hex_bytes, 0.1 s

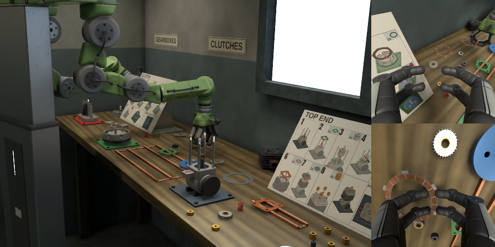R 82 503 1700, 0 100 1, -74 0 -68, 9, tips 18 -14 131, 18 11 130, -18 12 130, -18 -12 131. L -161 354 2042, 79 59 -14, -17 0 -99, 28, tips 19 22 131, 18 -22 131, -18 -23 130, -18 22 131. Base. Camera 548, 0 23 97, 100 -1 0

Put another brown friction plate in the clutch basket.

6AB84E7CC7F5806816FFF8008008008008008008008008008008008008017FD7FB800800800C68800800800800800800800800800800800800800800800
